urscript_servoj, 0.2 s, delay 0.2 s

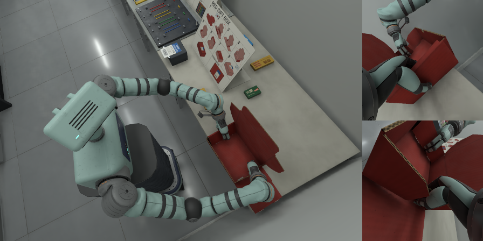R joints 49 28 4 66 94 -106 -49, 620 -263 866, 28 0 -96, 13 99 4, 0, tips 11 35 104, 17 43 104, 3 45 104. L joints 63 18 -39 74 91 -80 -8, 544 -54 877, 2 -7 -100, -19 98 -8, 29, tips 13 -21 104, 17 -63 105, 3 -63 105. Torso joints 229. Base. Camera 350 -337 1859, 1 40 -92, 95 -29 -11
servoj([0.8603, 0.4909, 0.0733, 1.1483, 1.6404, -1.8520, -0.8522]) # right
rq_move(255) # right
set_thumb([0.011, 0.035, 0.104]) # right
set_index([0.017, 0.043, 0.104]) # right
set_middle([0.003, 0.045, 0.104]) # right
servoj([1.0965, 0.3081, -0.6804, 1.2935, 1.5865, -1.4012, -0.1434]) # left
rq_move(163) # left
set_thumb([0.013, -0.021, 0.104]) # left
set_index([0.017, -0.063, 0.105]) # left
set_middle([0.003, -0.063, 0.105]) # left
set_torso([0.229])
set_base([0.000, 0.000, 0.0000])

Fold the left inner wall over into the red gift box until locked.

servoj([0.8665, 0.4955, 0.0658, 1.1559, 1.6509, -1.8684, -0.8337]) # right
rq_move(254) # right
set_thumb([0.018, 0.067, 0.084]) # right
set_index([0.016, 0.024, 0.094]) # right
set_middle([0.004, 0.034, 0.098]) # right
servoj([1.0591, 0.3253, -0.6546, 1.3314, 1.5921, -1.3704, -0.1765]) # left
rq_move(217) # left
set_thumb([0.015, -0.044, 0.096]) # left
set_index([0.017, -0.043, 0.100]) # left
set_middle([0.003, -0.055, 0.103]) # left
set_base([0.000, 0.000, 0.0004])
